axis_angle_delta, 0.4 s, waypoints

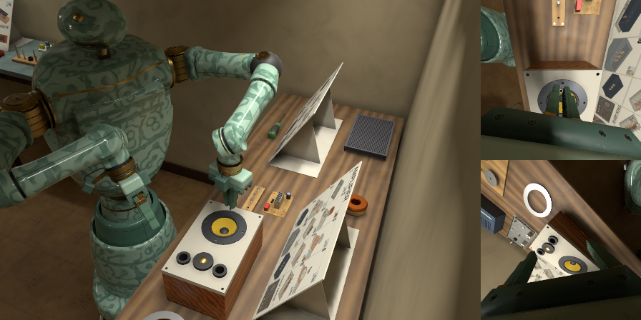R 464 -124 239, 40 13 -91, -91 19 -37, 96. L 507 102 174, 0 -1 -100, 97 23 0, 8. Base. Camera 1134 -411 963, -59 52 -62, 66 76 0

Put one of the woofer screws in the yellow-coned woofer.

right position: 0.0 0.0 0.0
left position: 0.1 0.1 -0.3; rotation: 0.57 0.13 -0.81 0.1; gripper: 0.0
base: 0.0 0.0 0.0
